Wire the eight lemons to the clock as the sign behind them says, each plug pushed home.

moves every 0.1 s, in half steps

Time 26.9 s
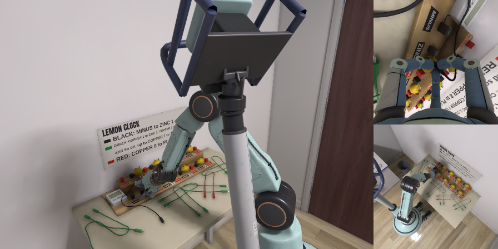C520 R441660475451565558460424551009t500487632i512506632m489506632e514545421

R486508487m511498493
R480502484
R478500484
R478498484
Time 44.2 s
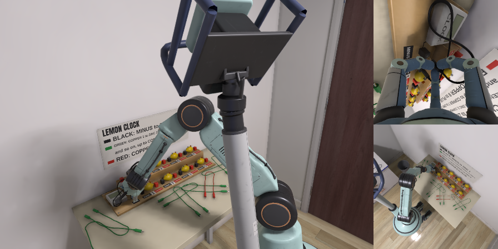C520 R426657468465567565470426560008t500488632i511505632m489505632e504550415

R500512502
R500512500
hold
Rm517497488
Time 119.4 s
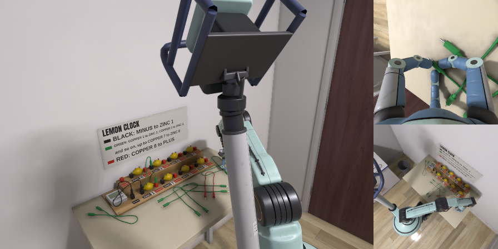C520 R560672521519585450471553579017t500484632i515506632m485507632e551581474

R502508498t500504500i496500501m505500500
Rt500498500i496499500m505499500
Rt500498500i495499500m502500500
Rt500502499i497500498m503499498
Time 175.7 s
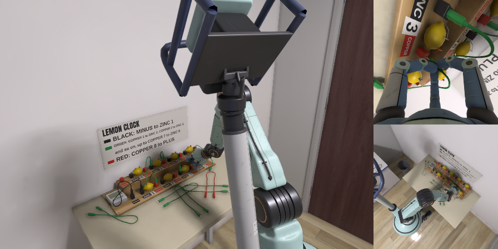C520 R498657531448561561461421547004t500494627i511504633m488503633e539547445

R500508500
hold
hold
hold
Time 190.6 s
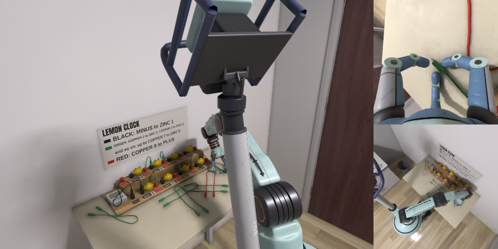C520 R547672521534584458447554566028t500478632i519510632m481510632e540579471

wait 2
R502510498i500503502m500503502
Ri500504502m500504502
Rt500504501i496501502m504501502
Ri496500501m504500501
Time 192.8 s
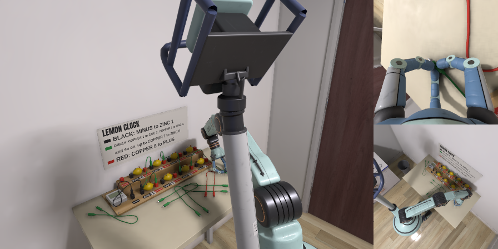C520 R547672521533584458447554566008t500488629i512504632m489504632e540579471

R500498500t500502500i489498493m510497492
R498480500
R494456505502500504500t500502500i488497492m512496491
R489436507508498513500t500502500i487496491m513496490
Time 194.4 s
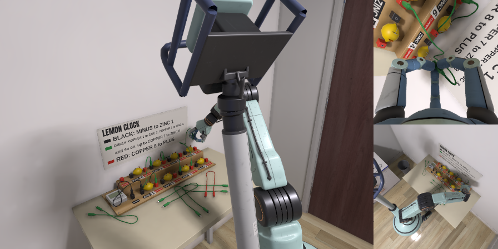C520 R500628548442572537441431542007t500489630i512504632m489504632e546546446

R425546545524506513500
R449566530513506507500
R472570517506506501500
R485562510
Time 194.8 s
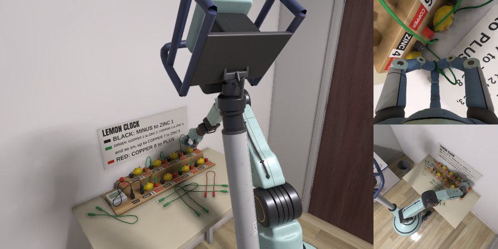C520 R491639554441567545445425538007t500489630i512505632m489504632e541553453

R492540503m516497488
R496518500
Rt500500502
hold
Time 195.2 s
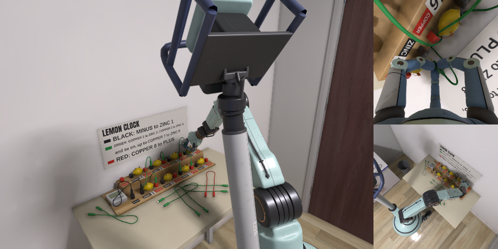C520 R490644555441566546445425538008t500489630i512505632m489504632e540555455

hold
hold
R502508502504496500500t500501500m516497487
R502516504506494501500
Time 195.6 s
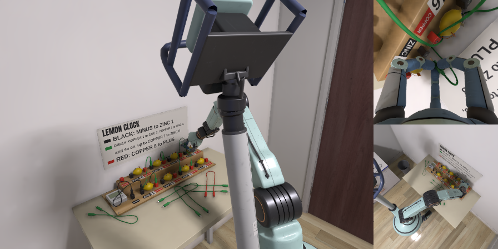C520 R490646555440566546445425536008t500488631i512505632m489505632e540555455

R501518506
R499514506
R497512506
R497510506
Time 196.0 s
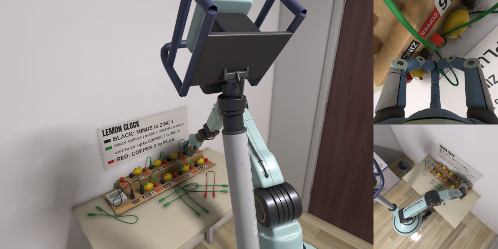C520 R490648556439565546445424535008t500488631i512505632m489505632e540558457

R498508502
R500508500t500500501m516497487
hold
hold
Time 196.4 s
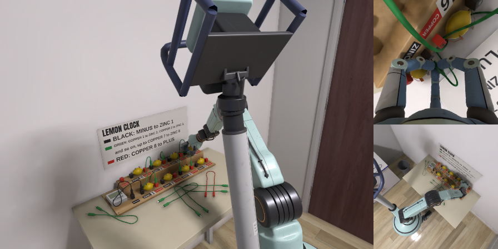C520 R490649556439565546445424534008t500489631i512505632m489505632e540559458

hold
R500514500502500498500t500504499i479493482m521494481
R500524498504500498500i478492481m522494480
R500528498t500505498i478492480m523493479
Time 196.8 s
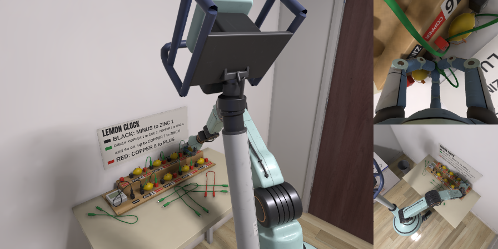C520 R490651556440564547444424533007t500490630i512507632m490506632e540559458

R500528500i479492482m522493480
R500532500t500502501
R500532500
R498532500t500505496i482488485m518488484
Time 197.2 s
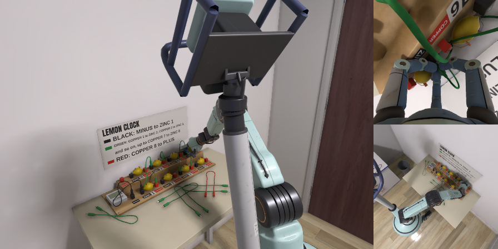C520 R490653556439564548445423532007t500494628i511510632m489509632e540560459

hold
hold
hold
R500516500t500501500i487490490m515490489
R500506500t500500501i495496497m506496497
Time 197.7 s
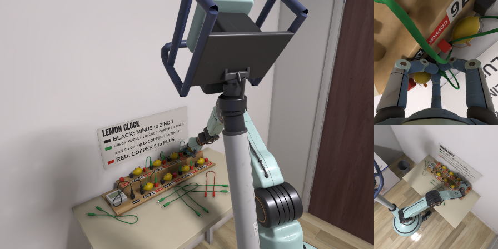C520 R490653556439564548445423532005t500496625i510509631m489508632e540560459

R500496500t500498500i500501500m500501500
R500488500t500497500i502503500m498502500
R500490500t500494500i504504500m496504500
Rt500488504i508505500m492505500
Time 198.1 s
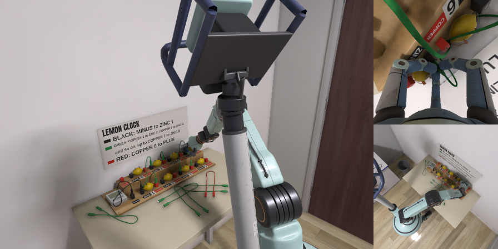C520 R490652556440565547444424533011t500492625i513510632m487508632e540559458

Rt500488505i508503500m492505500
R500500500t500490505i504500501m496501500
R502498500t500494504
R511484491
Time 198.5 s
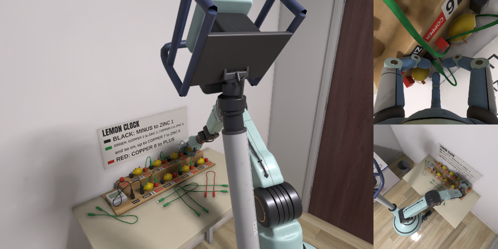C520 R490651556440565547444424533028t500480631i519512632m480512632e540559458

R522470481i500499500
R531456470i500499500
R539450457498500500500m500500501
R547452438490504501500
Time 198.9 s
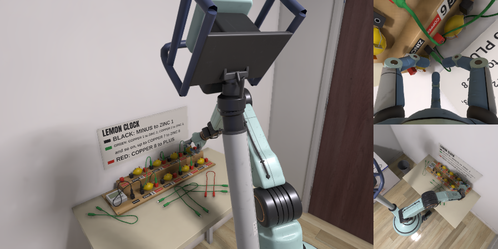C520 R495644551440564547444424533028t500478633i519511632m481511632e543551451

R549458420480508502500
R546474406468508504500
R540488397462510502500
R538498395458512499500
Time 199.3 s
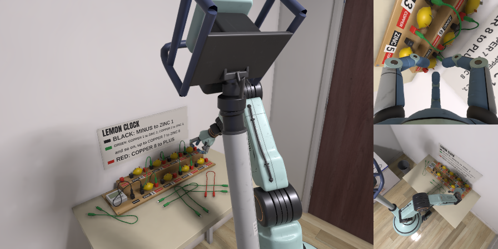C520 R505637533441571539448430549028t500478633i519511632m480511633e547539437

R534500393453512497500
R528506390449512492500
R520514391446512488500
R506524393444510482500
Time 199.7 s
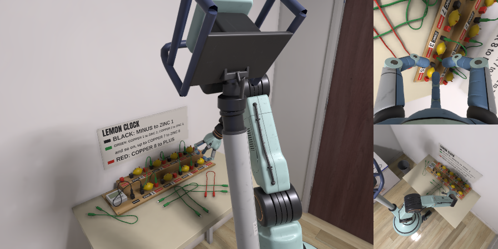C520 R512638509447582519452452574028t500478633i519511632m481511633e549534427

R492534396443506474500
R478544398446502466500
R470550401449500462500
R469550403455496457500
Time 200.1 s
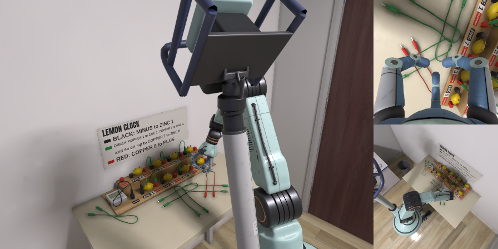C520 R511645485465593486451494587028t500478633i519511632m481511633e544535427

R467550403460492452500
R466552401468486449500
R467550405476482450500
R470546413483482456500
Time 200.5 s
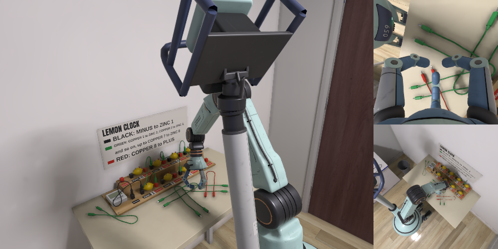C520 R504658461506591459451538578028t500478633i519511632m481511633e532541433

R475538424490482465500
R481530440493484475500
R485522453494486483500
R491512475497492490500
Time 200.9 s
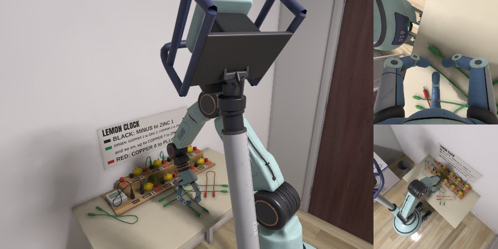C520 R501664447530585456451553569028t500478633i519511632m481511633e522546433

hold
hold
hold
R506506485
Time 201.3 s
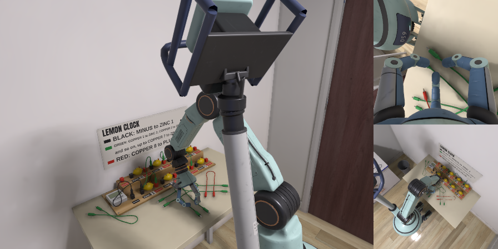C520 R500665446532584456451554569028t500478633i519511632m481511633e521547433

R511510471500502502500
R514518466
R513524470498502500500
R510528479498502500500
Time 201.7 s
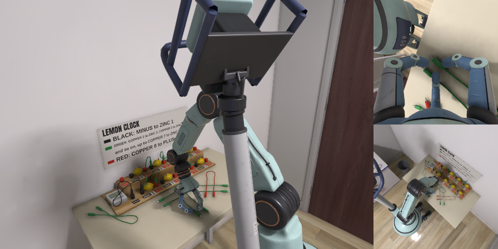C520 R503668440531584456452554569028t500478633i519511632m481511633e521546432

R505524489
R506514499
R509506505
R509508505
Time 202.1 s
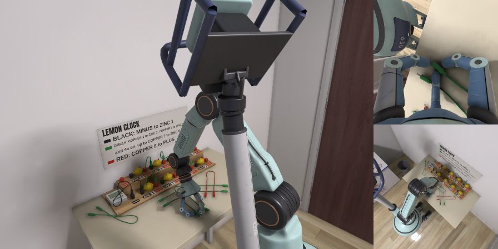C520 R504672439530584455452554569027t500478633i519510632m482510632e520547433

R504512502
R502512500i500502501
hold
Ri500504502m497504503
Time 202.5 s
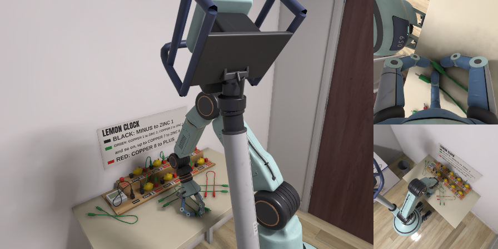C520 R504672439530585456452553570025t500478633i519508631m483508631e520547433

Ri500505502m497505503
Rt500505500i496502502m502501502
Ri496501502m503501502
Rt500505500i496501501m503500501
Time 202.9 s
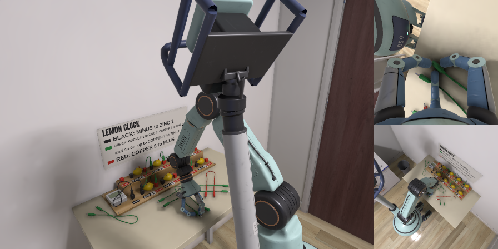C520 R504672440530585456452553570020t500483633i517507632m484507632e520547433

R504510498t500504500i495500501m504500501
Rt500504500i495500501m504500501
Rt500499500m504500501
Ri495500500m504500500
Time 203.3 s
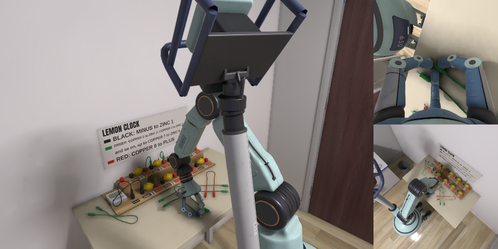C520 R505672440530585456452553570014t500484632i513505632m487505632e520547433

Ri499502500m505500500
Rm505500501
Ri499502500m501502500
Rt500504499i494500498m504500498
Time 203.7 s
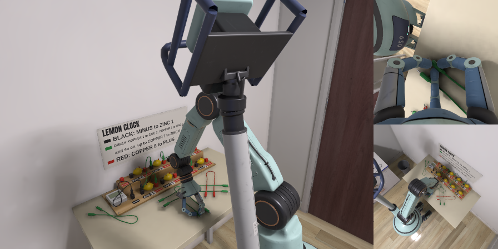C520 R505672440530585456452553570012t500483632i513504632m489503632e520547433

hold
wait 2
Rt500502500i493499497m505500497
Rt500502500m506499497
Rt500503499i492498496m507499496
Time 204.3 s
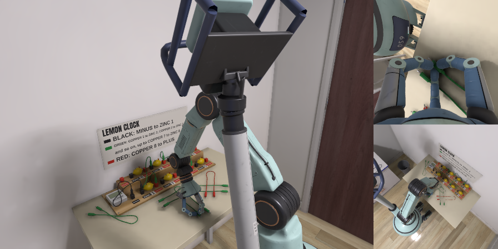C520 R505672440530584456452553569009t500487630i512504632m489503632e520547433

hold
Rt500503500i491498495m509498495
R504498498t500503500i490497494m509498494
R504482498i489497493m510497494
R500458500502500502500t500503500i488496493m511497493
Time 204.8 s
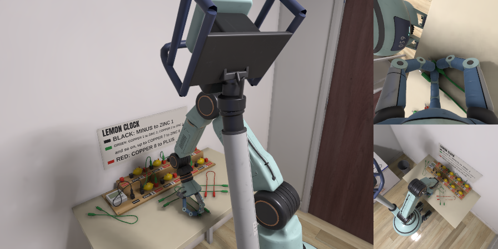C520 R505672439530584456452554569007t500490629i512504632m489503632e521546433

R498436504507498505500i488496492m512496492
R497416508512498513500t500503499i487496491m513496491
R494400515518498518500i486495490m513495490
R492386521525498523500m514495490
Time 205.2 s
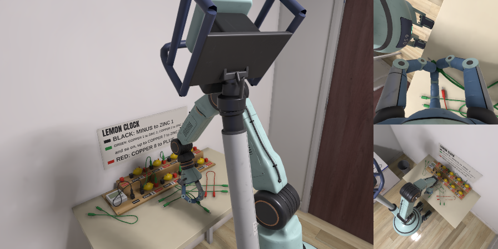C520 R504654441523590464447543573005t500492627i511503633m489503633e533535421

R489374527529496527500
R488370532531494527500i486495489
R486370534533494526500t500500501m514496489
R486366532533494524500t500500502
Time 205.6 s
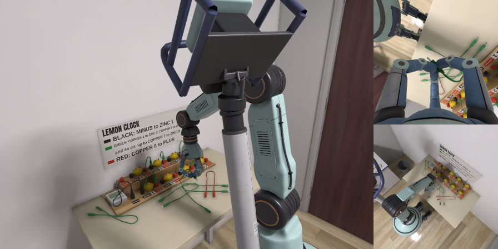C520 R501626449504599487438513578004t500493626i511503633m489503633e552526401

R489366527533494524500
R492368521533494524500
R495368513531494523500
R497366506531492521500
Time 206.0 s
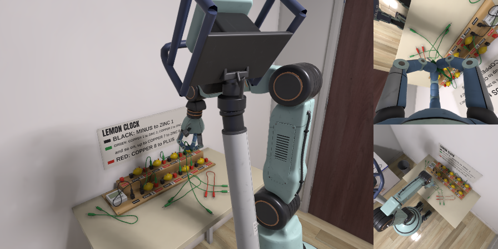C520 R498597454486598511435482574004t500493626i511503633m489503633e567525385

R498364502531492521500
R500366500529494523500
R500364502529494523500
R500364502529494521500
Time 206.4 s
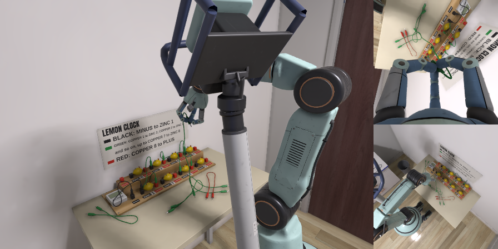C520 R498567455469590531437456564004t500493626i511503633m489503633e578527376

R500366502527496521500
R498368502520498516500
R498370502511500509500
R496384504
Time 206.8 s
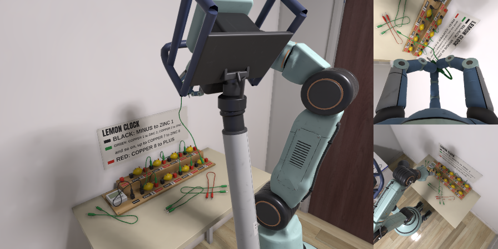C520 R498538455459580543442440555004t500493626i511503633m489503633e579527376

R496400504
R496416504
R496434504
R498458502
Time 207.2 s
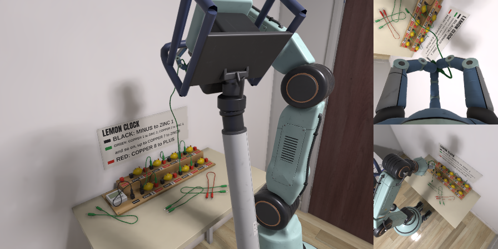C520 R497518456458580543442440555004t500493626i511503633m489503633e571525384

R498482502
hold
hold
hold
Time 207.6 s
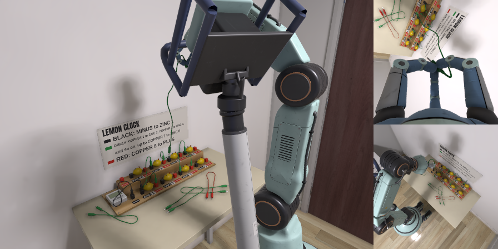C520 R497516456459580543442440555004t500493626i511503633m489503633e569525386

hold
hold
hold
hold
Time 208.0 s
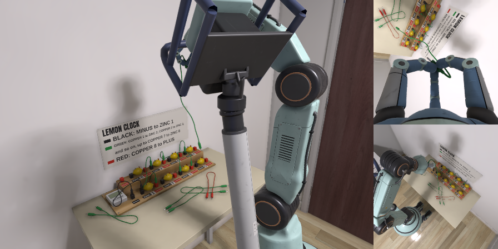C520 R497516456459580543442440555004t500493626i511503633m489503633e569525386

hold
hold
hold
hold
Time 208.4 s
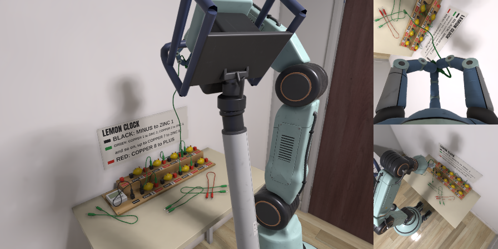C520 R497516456459580543442440555004t500493626i511503633m489503633e569525386

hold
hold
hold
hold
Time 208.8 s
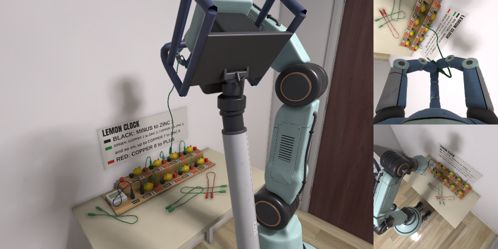C520 R497516456459580543442440555004t500493626i511503633m489503633e569525386

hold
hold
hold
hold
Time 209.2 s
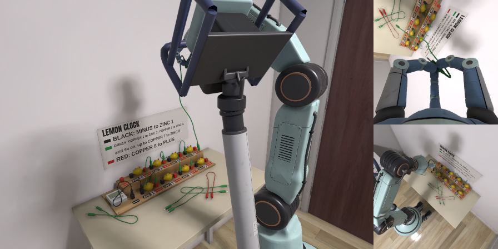C520 R497516456459580543442440555004t500493626i511503633m489503633e569525386

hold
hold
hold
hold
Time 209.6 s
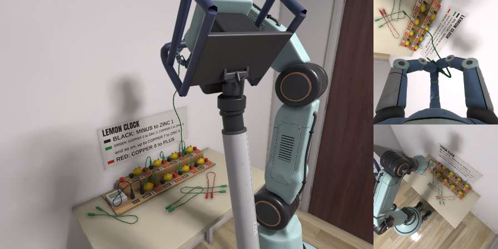C520 R497516456459580543442440555004t500493626i511503633m489503633e569525386

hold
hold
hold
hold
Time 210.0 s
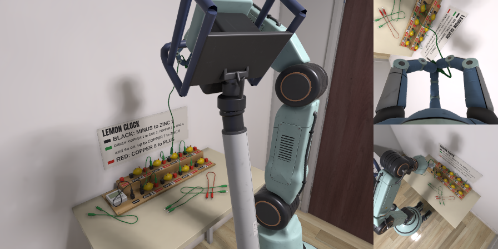C520 R497516456459580543442440555004t500493626i511503633m489503633e569525386

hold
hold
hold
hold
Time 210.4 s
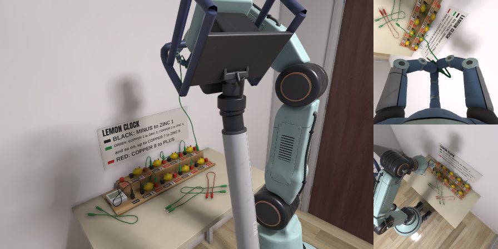C520 R497516456459580543442440555004t500493626i511503633m489503633e569525386

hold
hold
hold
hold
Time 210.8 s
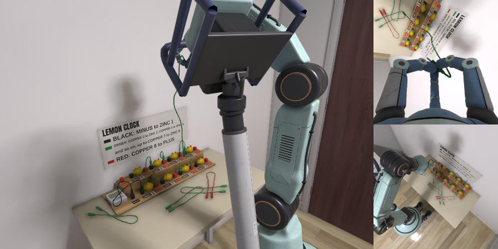C520 R497516456459580543442440555004t500493626i511503633m489503633e569525386

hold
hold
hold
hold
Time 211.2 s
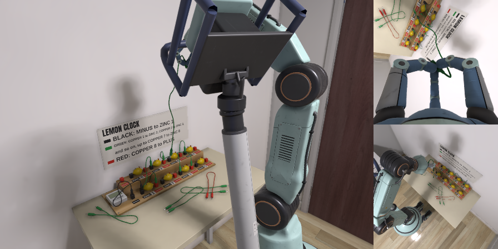C520 R497516456459580543442440555004t500493626i511503633m489503633e569525386

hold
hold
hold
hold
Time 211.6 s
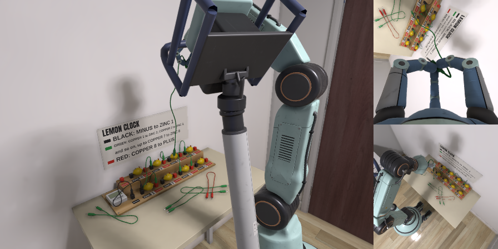C520 R497516456459580543442440555004t500493626i511503633m489503633e569525386

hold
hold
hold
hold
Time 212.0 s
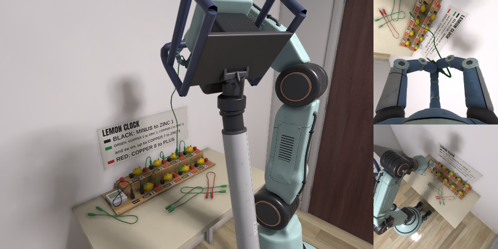C520 R497516456459580543442440555004t500493626i511503633m489503633e569525386

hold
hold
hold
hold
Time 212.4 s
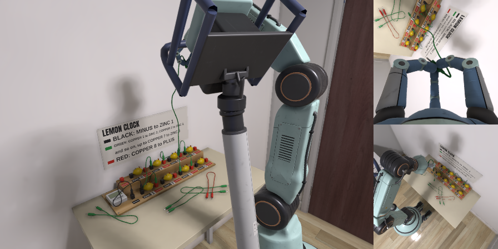C520 R497516456459580543442440555004t500493626i511503633m489503633e569525386

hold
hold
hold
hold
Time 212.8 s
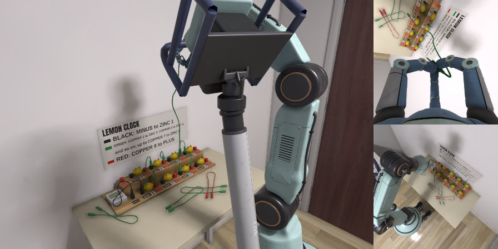C520 R497516456459580543442440555004t500493626i511503633m489503633e569525386

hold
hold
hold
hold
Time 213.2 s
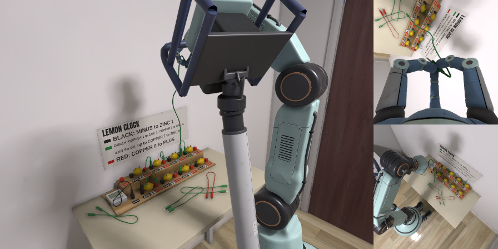C520 R497516456459580543442440555004t500493626i511503633m489503633e569525386

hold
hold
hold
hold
